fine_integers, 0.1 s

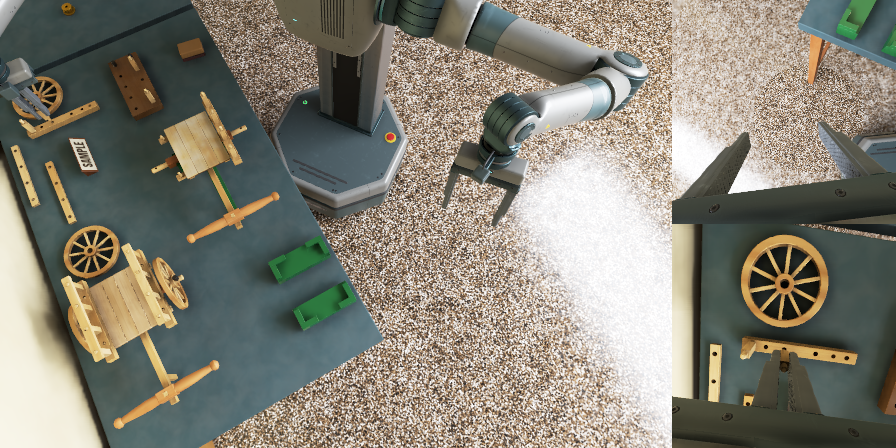R 595 -628 72, 0 0 -100, -81 59 0, 12. L 430 519 220, 28 11 -95, 1 -99 -11, 100. Base. Camera 853 395 1136, -28 -14 -95, -43 90 0
59470,-62845,7246,14299,-27959,23,1178,43020,51869,21957,-29972,16,-4235,10000,0,0,0

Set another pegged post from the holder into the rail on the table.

59466,-62893,6026,14300,-27962,24,0,43036,51867,21947,-29982,13,-4245,10000,12,24,-1
